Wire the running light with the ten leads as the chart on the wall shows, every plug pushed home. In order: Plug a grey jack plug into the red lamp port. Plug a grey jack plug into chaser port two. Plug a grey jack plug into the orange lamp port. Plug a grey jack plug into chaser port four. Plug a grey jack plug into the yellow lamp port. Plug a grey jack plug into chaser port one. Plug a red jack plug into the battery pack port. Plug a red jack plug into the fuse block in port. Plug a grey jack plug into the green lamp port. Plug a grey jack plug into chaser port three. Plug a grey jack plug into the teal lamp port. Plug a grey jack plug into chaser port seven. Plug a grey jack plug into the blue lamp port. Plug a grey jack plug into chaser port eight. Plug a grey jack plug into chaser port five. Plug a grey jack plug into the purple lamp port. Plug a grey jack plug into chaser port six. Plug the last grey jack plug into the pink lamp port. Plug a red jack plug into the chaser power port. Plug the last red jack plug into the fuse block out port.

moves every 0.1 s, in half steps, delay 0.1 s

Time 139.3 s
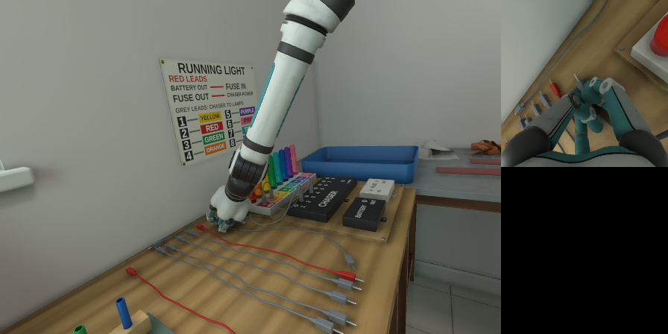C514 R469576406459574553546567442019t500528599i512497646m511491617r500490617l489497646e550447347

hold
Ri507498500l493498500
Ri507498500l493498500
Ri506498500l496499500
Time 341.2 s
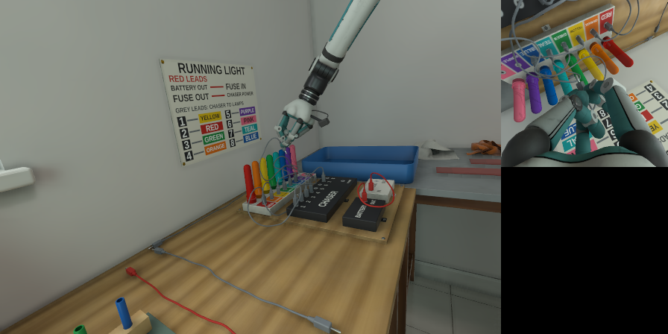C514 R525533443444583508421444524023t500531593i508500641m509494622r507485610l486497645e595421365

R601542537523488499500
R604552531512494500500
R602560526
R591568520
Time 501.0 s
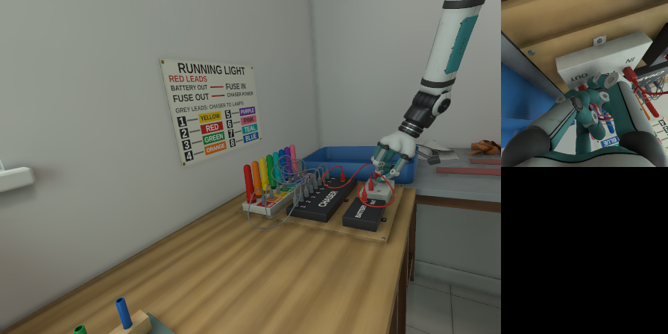C514 R592565431448584515418446517024t500531592i519494646m510494622r508485610l480494646e624423374

R496490498495502484500
R494486499493502476500
R494482499489504469500
R492480502489504466500
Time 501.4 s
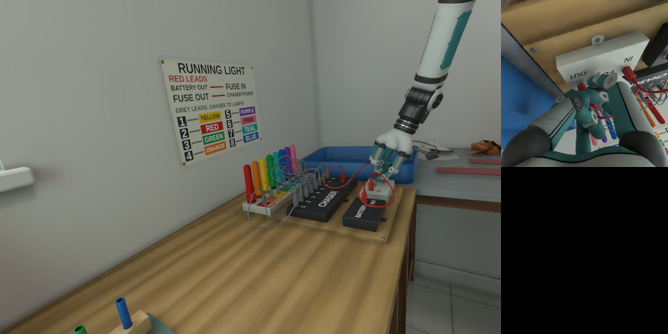C514 R592563431460591511411458520023t500531592i519494647m510494622r508485610l480494646e618419370

R494482503489504466500
R496486503492504473500
R497490501494502481500
hold
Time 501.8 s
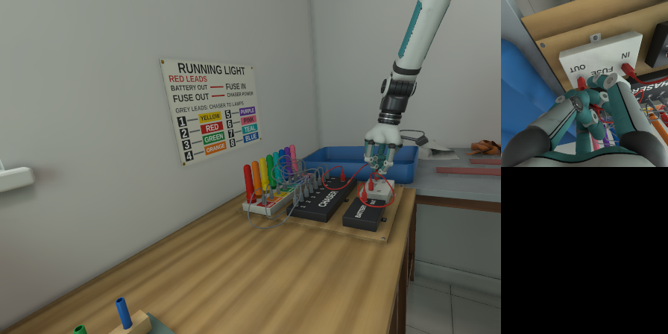C514 R591561432479598506406478525024t500531591i519494647m510494622r508485610l480494646e613418367

R501496498497500496500
hold
R501498498
hold
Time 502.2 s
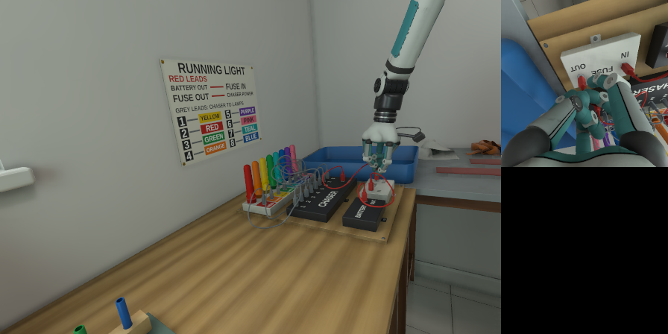C514 R591560432483598504405483525024t500531592i519494647m510494622r508485610l480494646e612418367

hold
Ri493502500l507502500
hold
Ri492502499l507502500
Ri490503497l509502498
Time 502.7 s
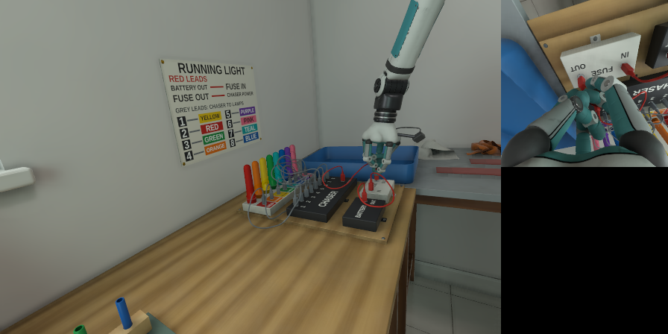C514 R591560432483598504405483525024t500531592i514495647m510494622r508485610l485496647e612418367

Ri489503495l510503496
Ri490503495l510503495
Ri488504493l511503494
Ri488503493
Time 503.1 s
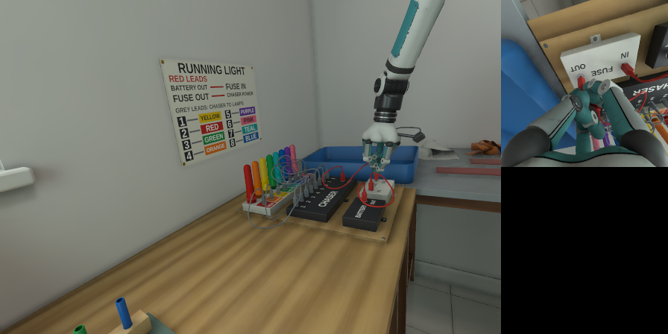C514 R591560432483598504405483525024t500531592i509498645m510494622r508485610l490498646e612418367

Rl510501495
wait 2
R501502498502502501500
R504506497
R505510496
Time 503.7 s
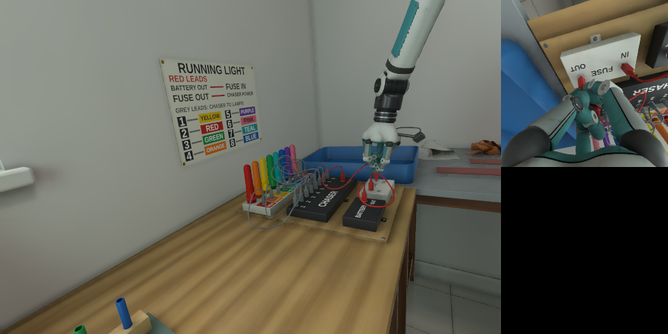C514 R591560432483598505405482526023t500531592i509499645m509494622r508485610l491499646e612418367

R505514496
R503518495
R501520494i489499494l509498496
R501522494l509497496
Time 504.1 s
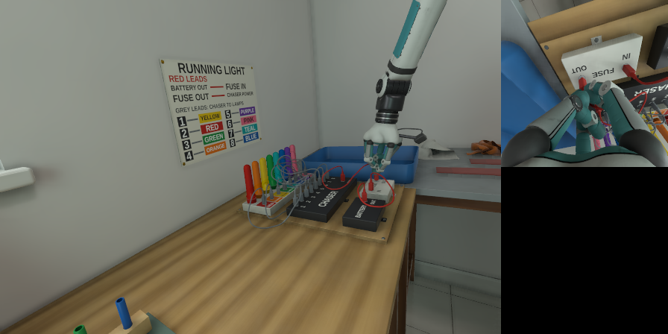C514 R592561431483598505405482526023t500531592i509501645m509494622r507485610l491501645e612419368

R504516493i488500494l510498496
R504518493
R503518495498500499500
R503518495
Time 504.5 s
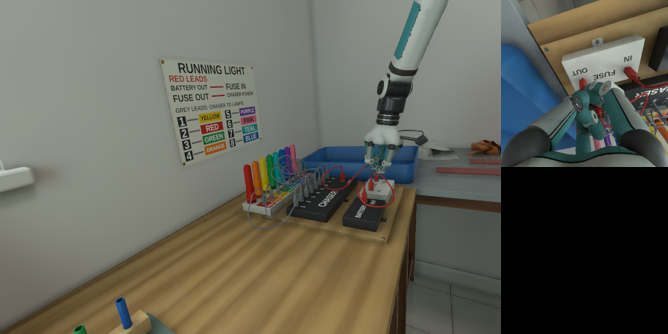C514 R592562431483598506405482526023t500531592i509502644m509494622r507485610l491502645e613419368

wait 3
R501516494
hold
hold
R501512494
R501506494
R501500494
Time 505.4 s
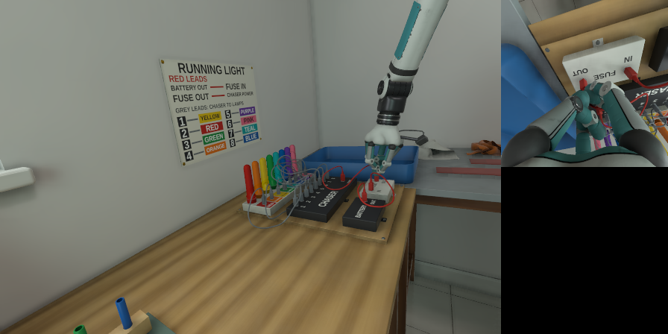C514 R592562431483598506405482526023t500531592i509502645m509494622r507485610l491503645e613419368

R503498495
R503498495
hold
Ri488501493
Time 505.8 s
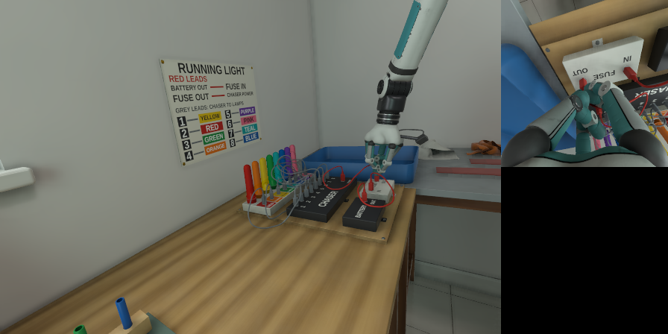C514 R592561431483598505405482526023t500531592i509501645m509494622r508485610l491501646e613418367

hold
Ri506498501l493498501
hold
Ri506498501
Ri507498500l494497500
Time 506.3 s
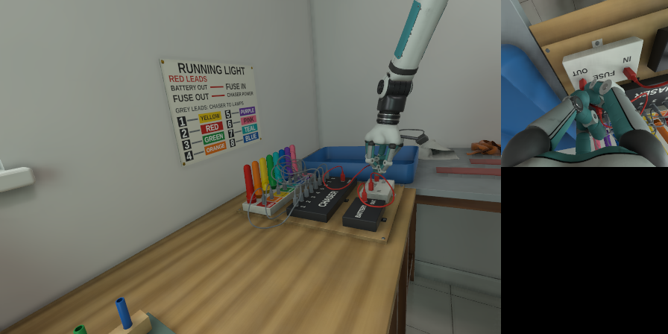C514 R593561431483598505405482526023t500531591i511500645m509494622r507485610l487500646e613418367

Ri506496500l494496500
Ri505496500l496495500
Ri503496501
hold
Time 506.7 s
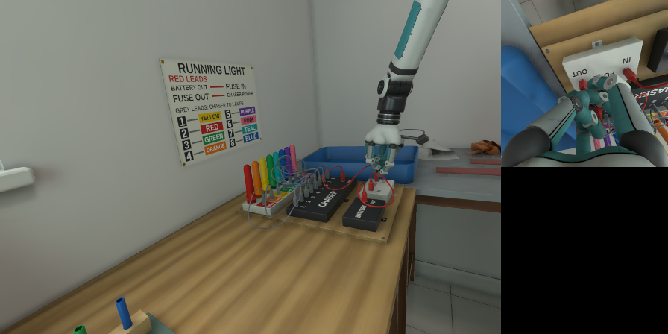C514 R593562431483598505405482526024t500531592i518496646m510494622r508485610l481496646e613418367

hold
hold
R500486496503498499500l500499500
R498470495505496498500
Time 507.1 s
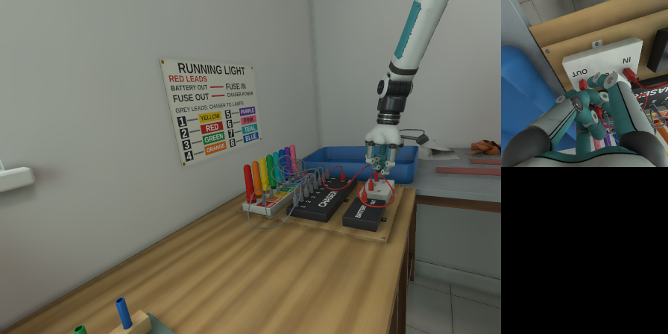C514 R593561431483598505405482525023t500531591i519494646m510494622r507485610l480494646e613418367

R487444486512488500500
R474426472519478499500
R453424456522472501500
R436436442520468502500
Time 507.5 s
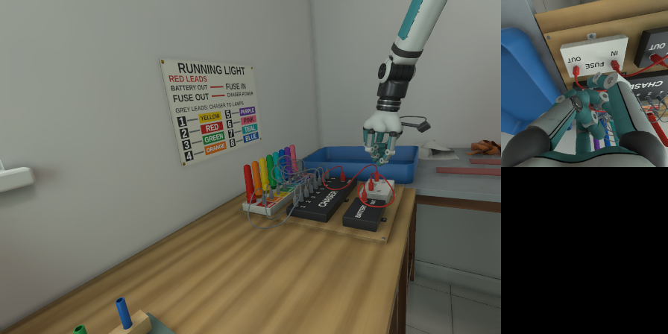C514 R588549427483598514403481513024t500531592i519494646m510494622r508485610l480494646e613411357

R425452436517466502500
R420464434512466502500
R417474430508466502500
R417480427504466502500
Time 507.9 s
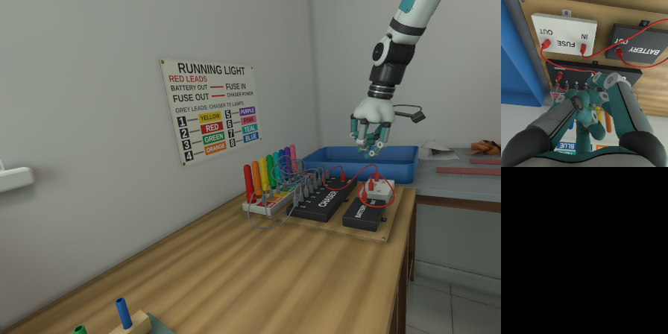C514 R569539412477595520403480483023t500531591i519494646m510494622r507485610l480494646e611403337

R418486425499468502500
R419490424497468501500
R419492424494468499500
R419494424492468498500
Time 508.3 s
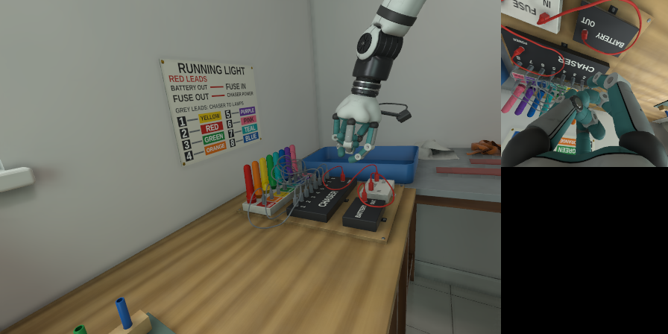C514 R551536395474596513410481461024t500531592i519494646m510494622r508485610l480494646e608401331

R419498424489470494500
R418500421488472493500
R418500421487472491500
R420500422487472491500
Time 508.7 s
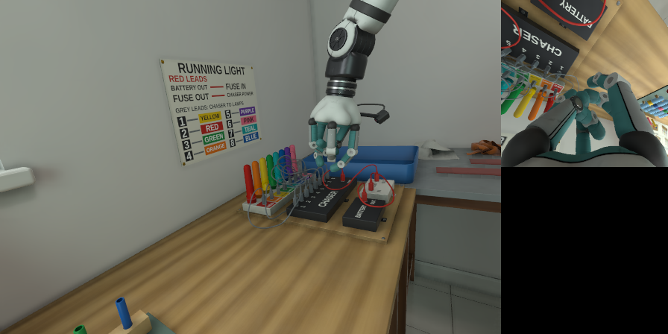C514 R536536380477597503418482445023t500531591i519494646m510494622r507485610l480494646e604402330

R422500426487476491500
R428502431487478491500
R442500443490484493500
R458500459493490496500
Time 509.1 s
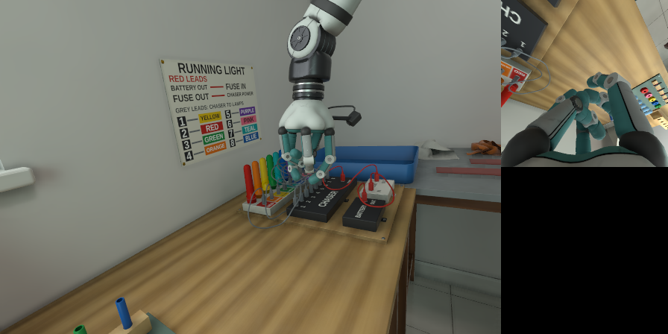C514 R520537364485598491428483433024t500531592i519494646m510494622r508485610l480494646e594405330

R476498478495494497500
R491500491
R498498499
hold
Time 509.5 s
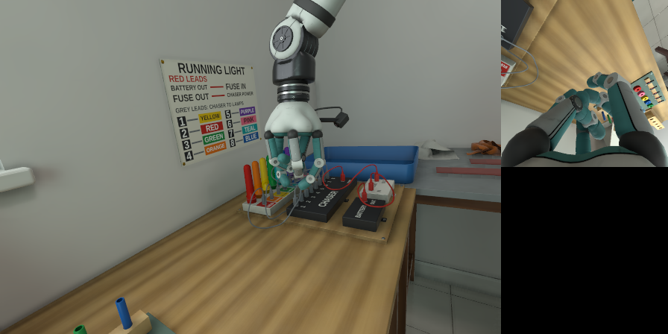C514 R515537360488599488430483431023t500531591i519494646m510494622r507485610l480494646e589407330

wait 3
R504498502
R505498503
hold
hold
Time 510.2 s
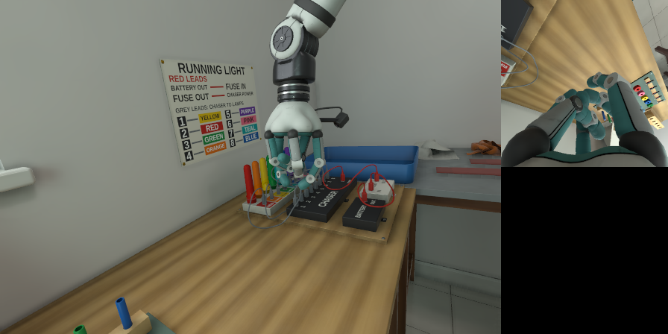C514 R515537360488598488430483431024t500531592i519494646m510494622r508485610l480494646e589407331

hold
hold
hold
hold
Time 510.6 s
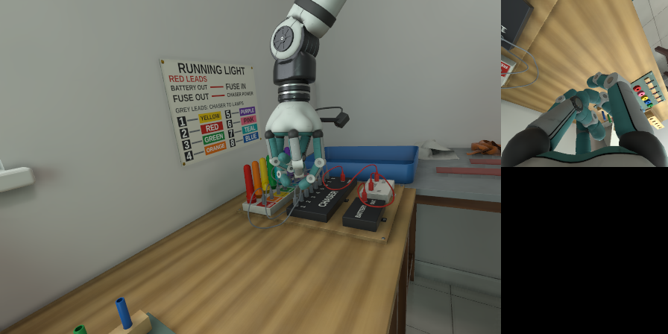C514 R515537360488598488430483431023t500531591i519494646m510494622r507485610l480494646e589407331

hold
hold
hold
hold
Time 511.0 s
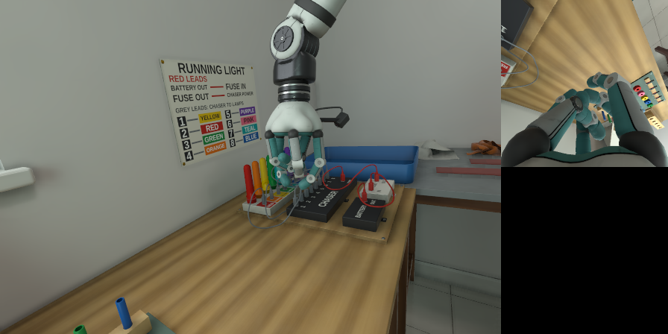C514 R515537360488598488430483431024t500531592i519494646m510494622r508485610l480494646e589407331

done
